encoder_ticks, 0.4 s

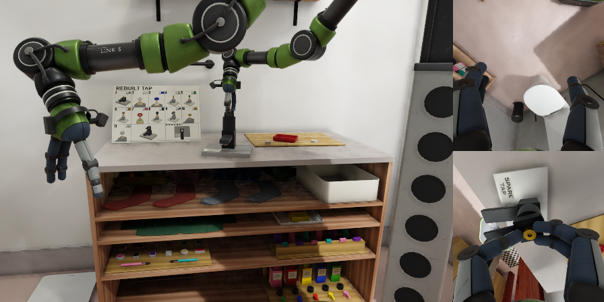R joints 4 33 57 36 -108 67, 631 -195 169, 0 0 -100, 43 -90 0, 14, tips 0 -16 127, 12 15 129, -12 15 129. L joints 41 32 52 -27 -114 -45, 443 593 129, 0 0 -100, -100 0 0, 126, tips 0 75 145, 12 -74 147, -12 -74 147. Torso joints 782. Base. Camera -142 906 344, 56 -79 -24, -81 -58 1
2092,2426,2695,2462,815,2805,14,0,-16,127,12,15,129,-12,15,129,2513,2416,2636,1738,753,1533,126,0,75,145,12,-74,147,-12,-74,147,782,0,0,2048

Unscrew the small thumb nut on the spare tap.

2100,2388,2760,2498,894,2955,16,0,-18,127,12,16,129,-12,16,129,2513,2415,2638,1738,752,1532,126,0,75,145,12,-74,147,-12,-74,147,782,0,0,2048
